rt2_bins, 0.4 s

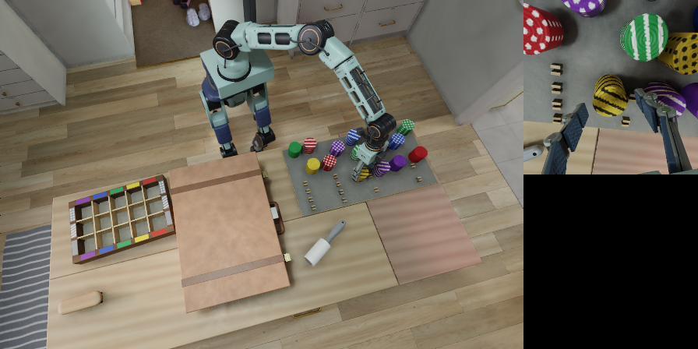R 662 292 82, 17 4 -98, -21 98 0, 78. Base. Camera 872 -271 1116, -34 16 -93, 44 90 -1

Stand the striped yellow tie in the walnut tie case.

0 128 128 127 127 129 128 165 128 128 128
